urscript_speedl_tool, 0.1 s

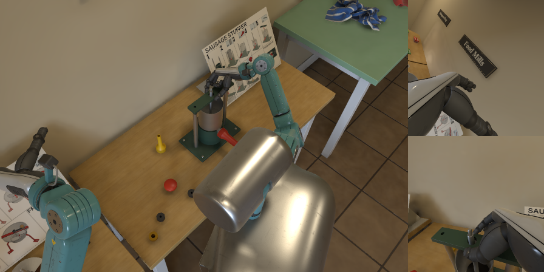R 31 1009 893, -52 70 -49, -68 0 73, 21, tips 15 22 124, 16 70 126, 6 45 63. L -374 580 386, -28 11 95, 94 -14 30, 96, tips 15 12 123, 21 -106 124, 4 -106 125. Base. Camera 2048, 0 82 57, 100 0 0

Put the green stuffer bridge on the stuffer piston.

speedl(in_tool([-0.015, 0.001, 0.018, 0.00, 0.00, 0.00]), a=5) # right
rq_move(239) # right
set_thumb([0.000, 0.000, 0.000]) # right
set_index([0.000, 0.000, 0.000]) # right
set_middle([0.000, 0.000, 0.000]) # right
speedl(in_tool([0.000, 0.000, 0.000, 0.00, 0.00, 0.00]), a=5) # left
rq_move(0) # left
set_thumb([0.000, 0.000, 0.000]) # left
set_index([0.000, 0.000, 0.000]) # left
set_middle([0.000, 0.000, 0.000]) # left
set_base([0.000, 0.000, 0.00])
